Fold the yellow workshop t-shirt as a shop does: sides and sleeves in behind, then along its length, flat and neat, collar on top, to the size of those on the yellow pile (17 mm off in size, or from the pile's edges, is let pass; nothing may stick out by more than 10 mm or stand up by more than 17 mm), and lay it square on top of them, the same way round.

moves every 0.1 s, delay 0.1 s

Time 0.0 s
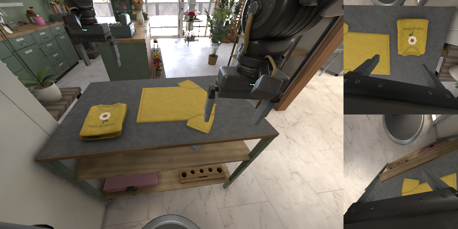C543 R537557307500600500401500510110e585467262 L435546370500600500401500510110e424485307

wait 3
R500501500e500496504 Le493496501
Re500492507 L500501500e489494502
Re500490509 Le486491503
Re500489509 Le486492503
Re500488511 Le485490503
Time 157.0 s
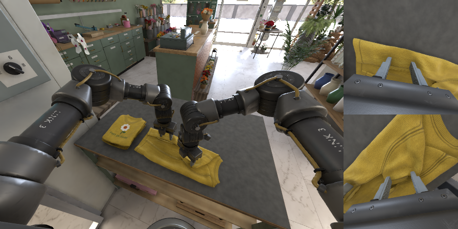C543 R519643324503600502558499419053e572547323 L492644359503600506591500459050e438548337

R505485515500498500500 L496485496502504499500
R508487527500497501500 L493487495502506498500
R511487538500497501500 L492488493503506498500
R512488544500496501500 L491489491503506498500
R512490546500496500500e499490499 L491490491503506498500
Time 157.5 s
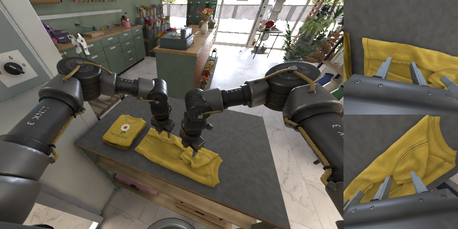C543 R522636334502600502561500421053e575541323 L490637357505599509588500453050e432543336

R509492544500496500500e493492500 L492492493502507498500
R505493540500497500500e490493500 L494494494502506498500
R500496533500497501500 L498496496503506498500
R497497529500497501500 L502496497503506498500
R493498526500496501500 L507496496503506498500
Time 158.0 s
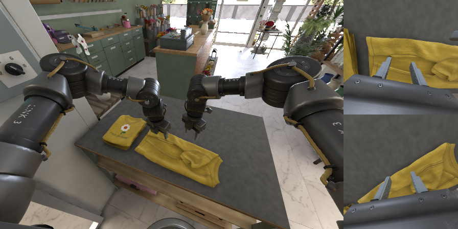C543 R526632354501600501566500425053e572539323 L486633354510599513583499444050e425540336

R491498525500496500500 L510496495503506498500
R489498524500497500500 L513497494503506498500
R487498523500497500500 L515498494503507498500
R485499521500497501500 L518499494502507498500
R483500519500497501500 L519499495502506498500
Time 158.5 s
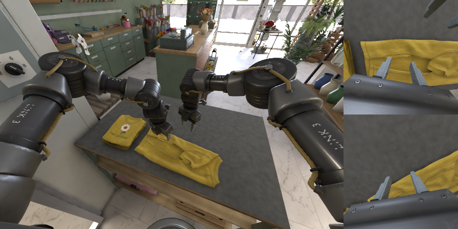C543 R522631367501600500570500429053e560540323 L491632352515597517577500436050e426540336

R488500512 L514499497
R494500505501499500500
hold
hold
R501499500500500500500
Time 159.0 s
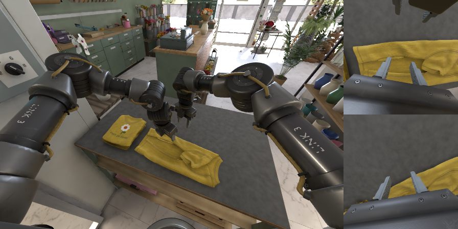C543 R517631372500600500572500431053e551543322 L497631350517597518573500432050e429540336

hold
hold
B500500505
B500500517
R499500500 B500500536
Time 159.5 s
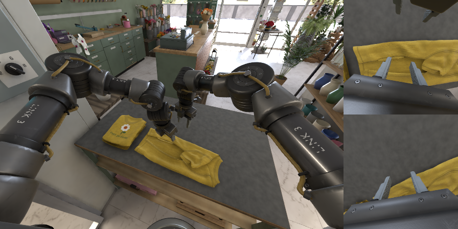C543 R517631372500600500572500431053e551542322 L497631350517597518573499432050e428540336

L498500500 B500500553
R496500499 L496500500 B500500564
R497500499 B500500567
B500500564
B500500554
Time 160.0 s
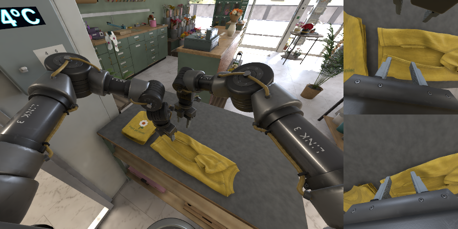C543 R517631372500600500572500431053e551543322 L496632350518597518573499432050e429540336

B500500540
R502500500 B500500522
L502500500
R503500500 L503500500
hold
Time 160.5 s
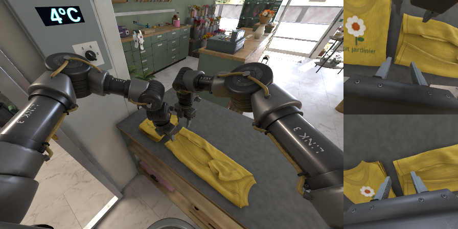C543 R517631372500600500572500431053e551543322 L496631350518597518573499432050e429540336

hold
hold
R499501500500500500497 L499501500500500500497
R500505501499500499500 L499504499499500500500
R501509502 L499508499497500500500
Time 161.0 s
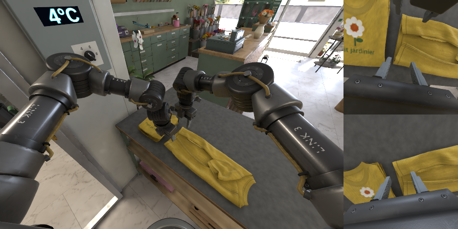C543 R517631372500600500572500431053e551543323 L497632350518597518573499432050e429540336

R500511503498500498497 L498511499496501500497
R500511503498500498500 L498512499496501500500
R499511502498500497497 L498511499496500500497
R500511501 L499510499497500500500
R500511501498500498497 L499510499497500500497
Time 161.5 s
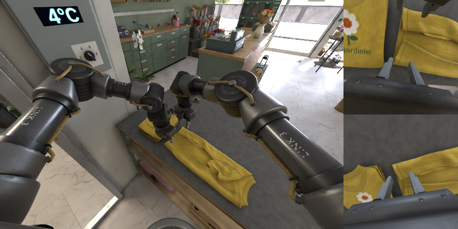C543 R517636373503600497572496431044e544548322 L496636350517598512573496432041e428544336

R501510502 L499510499497501501500
R499510501499499499497 L499510500497501501497
R499509501 L499510500
R500511500500500499497 L499510500
R500510500 L499509500
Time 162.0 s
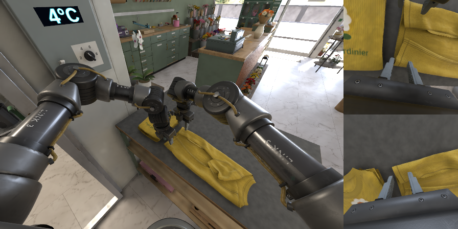C543 R517641373505600495572493431038e537554320 L495641350517598507572493431035e429548337

R500509500 L499509500
R499509500 L499509500
R500509500 L500509500
R500509500 L500508500
R500505500500500500497
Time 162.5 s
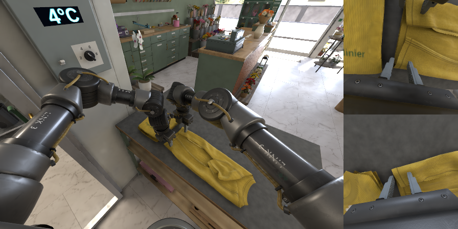C543 R517646373506600495572492431035e535559319 L495646350517598508572493431035e429551337

R500502500500500500508
R500500500 L500500500500500500497
L500500500500500500508
hold
hold
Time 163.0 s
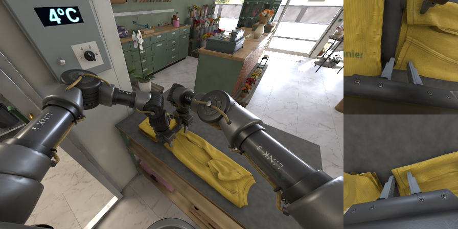C543 R517647374506600495572493431033e535560319 L495647350517598507572493431032e429552337

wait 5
R500502500 L500501500
R500503500 L501502500
R500504500 L501503500
R500503500 L501503500
R500503499 L500503500
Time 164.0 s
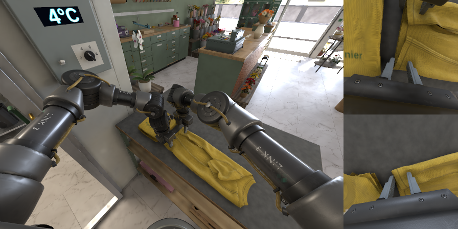C543 R517648374506600495572492431033e534561319 L495648350517598507572493431033e429553337

R500503500 L500504501
hold
R500503500
hold
L501503500
hold
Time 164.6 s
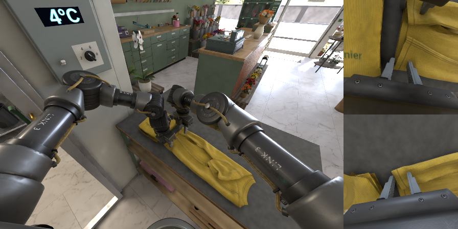C543 R517649374506600495572493431033e534561319 L495648350516598508572493431033e429553337

L500503501500500499500
hold
hold
R500503500500500501497 L501503500500500500497
R501503499
R502504499 L502503499500500500497
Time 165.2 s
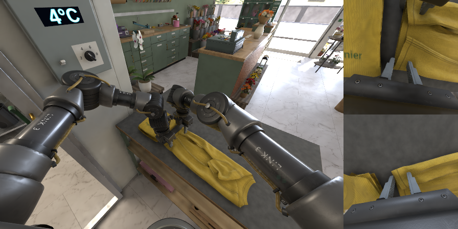C543 R517649374505600495572493431033e535561319 L495648350517598508572493431031e429553337

R503503498500500500497 L503503498
R503503497 L504503497499500499497
R503504498500500500497 L504503496
R503503497 L504503496499500500497
R503503497500499500497 L504503496500500500500
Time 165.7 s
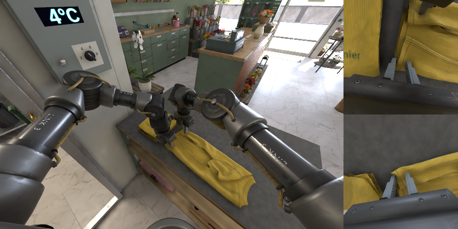C543 R518649373505600495572493431025e538559320 L496648350517598508572493431026e430553337

R503503497 L504503497500500500497
R503504498500500500497 L504502497
L503502497499500500497
R502503499500500500497 L502503498
L501503499499500500497
